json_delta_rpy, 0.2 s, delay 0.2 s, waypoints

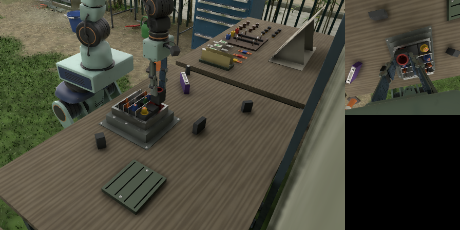R 401 -75 162, 1 0 -100, -5 -100 0, 39. Base. Camera 852 -767 660, -39 70 -60, 85 52 5

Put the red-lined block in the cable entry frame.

{"arm": {"position": {"x": 0.0, "y": 0.0, "z": -10.0}, "rotation": {"roll": -0.2, "pitch": 0.3, "yaw": -0.5}, "grip": 0.21}, "base": {"forward": -0.2, "left": 0.2, "turn_left": 0.0}}
